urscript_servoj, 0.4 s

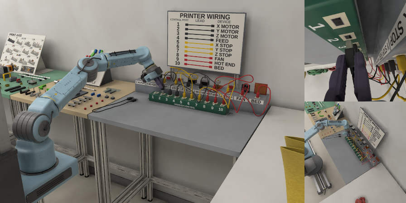R joints -11 67 -67 45 -2 87 39, 735 -215 932, -1 -62 -79, 100 0 -1, 11. Torso joints 400. Base. Camera -639 -989 1419, 80 49 -34, 52 -86 -1
servoj([-0.1898, 1.1717, -1.1748, 0.7851, -0.0293, 1.5270, 0.6835])
rq_move(214)
set_torso([0.400])
set_base([0.000, 0.000, 0.0000])

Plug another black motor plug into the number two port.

servoj([-0.2069, 1.1696, -1.1702, 0.8381, 0.0006, 1.4629, 0.7116])
rq_move(234)
set_base([0.000, 0.000, 0.0002])
